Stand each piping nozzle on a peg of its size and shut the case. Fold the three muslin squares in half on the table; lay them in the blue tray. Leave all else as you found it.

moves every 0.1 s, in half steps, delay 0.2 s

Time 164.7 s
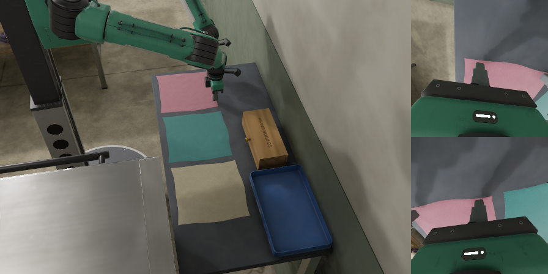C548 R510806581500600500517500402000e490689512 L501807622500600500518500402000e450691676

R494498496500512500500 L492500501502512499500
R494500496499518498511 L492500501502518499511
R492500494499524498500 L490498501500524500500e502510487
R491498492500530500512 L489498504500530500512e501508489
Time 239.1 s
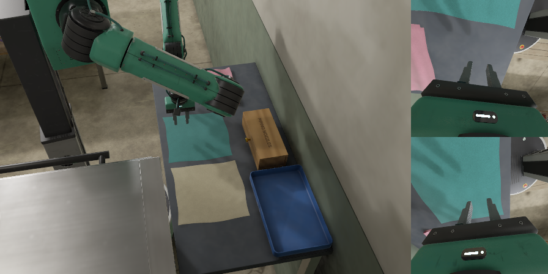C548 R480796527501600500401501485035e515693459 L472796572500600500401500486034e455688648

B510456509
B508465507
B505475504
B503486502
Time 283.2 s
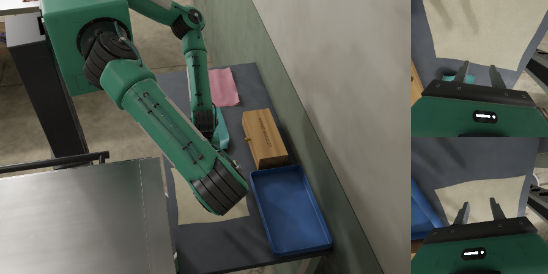C548 R505798443500600500402500482049e503676379 L496798488499600500402499482049e480704572

R496500506
hold
L497500503
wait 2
R496502501 L496502501
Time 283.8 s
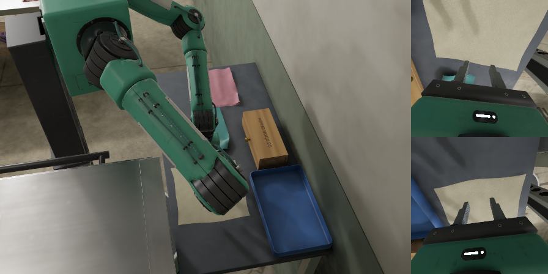C548 R505798443500600500402500482049e504676379 L496798488499600500402499482049e480704573

R496508501 L496508501
R496516501 L496514501
R496522501 L498520501
R496526501 L498526501
R494528502 L496528501e483526478
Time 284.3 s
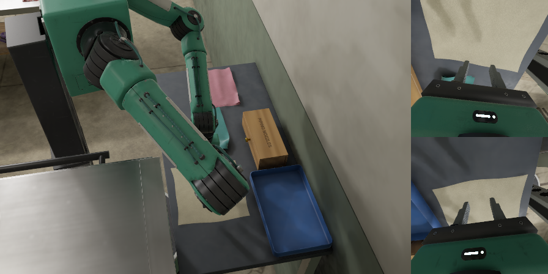C548 R506801443500600500402500482049e504678381 L496801488499600500402499482049e479705572

R494524502 L494524500e479530481
R496518501 L494518502e482526483
R496514499500498500500 L496512501e488516481
R496508499 L497508503
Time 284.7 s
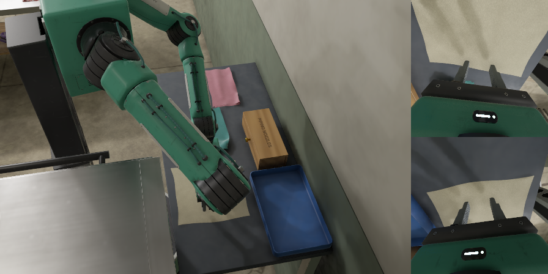C548 R506807443500600500402500482049e505681383 L496807488499600500402499482049e475710571

R496504501500500500500 L496504501
hold
hold
hold
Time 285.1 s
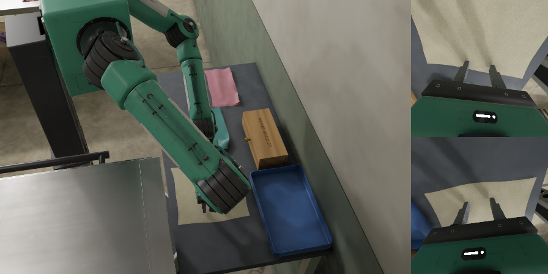C548 R505807443500600500402500482049e505682383 L496808488499600500402499482049e474711570

R496500501 L496502501
R496504501 L496504501
R496506501 L498506501
R496506501 L499506503
R496506501 L497506503
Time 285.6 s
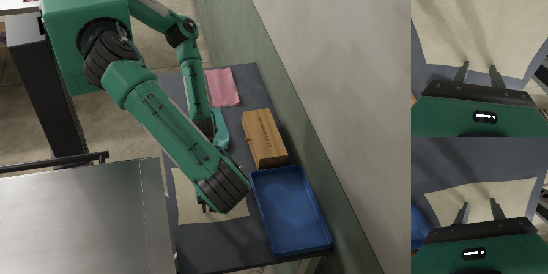C548 R506808443500600500402500482049e506682384 L496809487499600500402499482049e474712570

R494506502 L497506503
R494506502 L497508503
R496506501
R498506501
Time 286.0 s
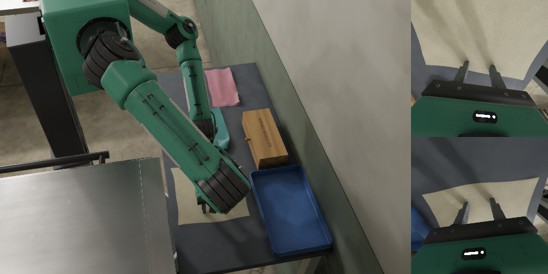C548 R505809443500600500402500482049e506683384 L496809487499600500402499482049e474712570

R497508499
L497506503
hold
hold
R497506499
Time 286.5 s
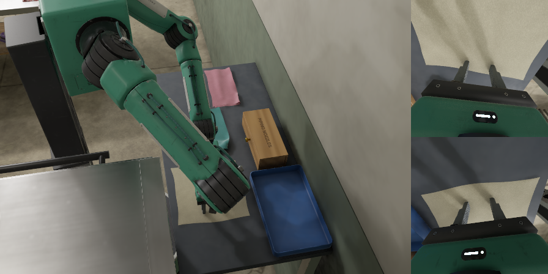C548 R505810443500600500402500482049e506683384 L496809487499600500402499482049e474712569

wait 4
R496506501500500500492 L497508503500500500492
hold
L497506503
hold
R497508499500500500490 L497506503500500500490
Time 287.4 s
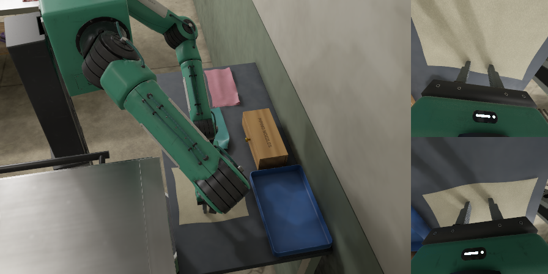C548 R505810443500600500402500482042e506683384 L496809487499600499402499482042e474712570

hold
R496506499
L497508503
R496506499498500501490 L497508503502500499490
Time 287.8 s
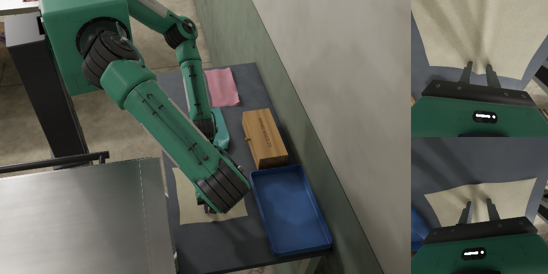C548 R505810443500600500402500482033e506683384 L496809487499600499402499482033e474712570

hold
L497506503
R496508499
R496508499500500500500
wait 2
R496506499500500500490 L497506503500500500490
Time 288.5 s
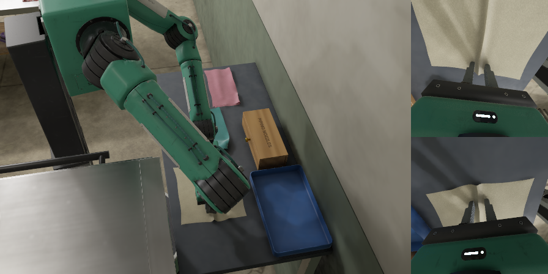C548 R505810443500600500402500482024e506683384 L496809487499600500402499482024e474712569

R496506499500500500490 L497504503500500500490
R496504499498500501490 L497504503500500500490
R496504499498500501493 L497504503500500500493
R496504499500500500494 L497504503500500500493
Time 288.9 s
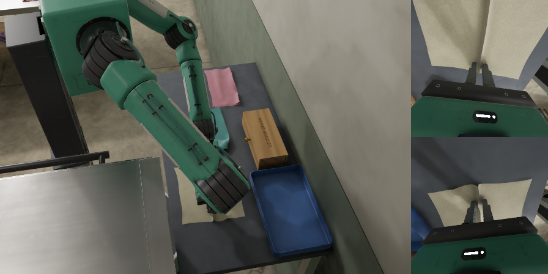C548 R505810443500600500402500482012e506683384 L496809487499600500402499482014e474712569

L497502503
R496504499500500500495
L497504503500500500495
R496502499
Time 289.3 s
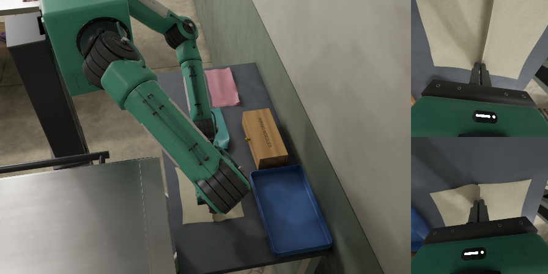C548 R506810443500600500402500482002e505683384 L496809487499600500402499482004e474712570

hold
R496504499
L495502504
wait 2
R496500499 L497498503
R496496499 L497494503502500499500
R496486499497500499500 L497486503
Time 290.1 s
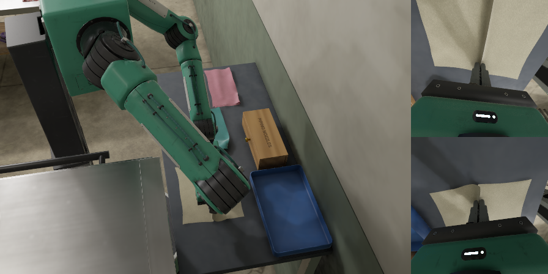C548 R505809443500600500402500482002e505683384 L496809487499600499402499483002e474712570

R496476501497502499500 L497476503501498497500
R495468504 L495468504
R495462504 L494462506
R493456504 L494458508
